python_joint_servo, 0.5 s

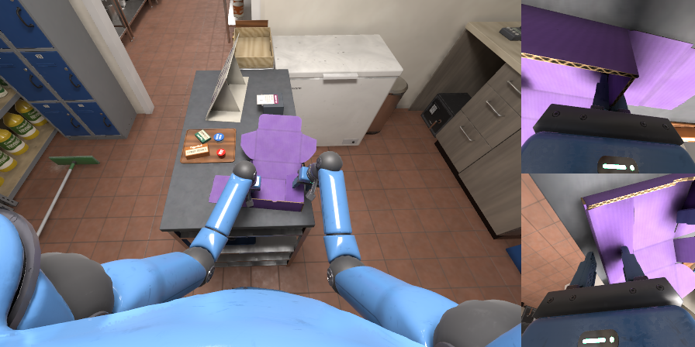R joints -7 14 90 13 -93 9, 556 -111 76, 17 24 -96, -1 97 24, 46. L joints -16 12 83 -3 -81 16, 553 97 19, 26 -2 -97, -1 100 -2, 6. Torso joints 804. Base. Camera 99 8 837, 55 6 -83, 10 -99 0
right.servo_j([-0.115, 0.251, 1.573, 0.222, -1.620, 0.164])
right.gripper.move(0.046)
left.servo_j([-0.271, 0.213, 1.452, -0.055, -1.412, 0.283])
left.gripper.move(0.006)
torso.move(0.804)
base.move(0.000, 0.000, 0.000)

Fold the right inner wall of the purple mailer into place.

right.servo_j([-0.206, 0.264, 1.503, 0.018, -1.580, 0.205])
right.gripper.move(0.043)
left.servo_j([-0.281, 0.222, 1.433, -0.074, -1.411, 0.297])
left.gripper.move(0.000)
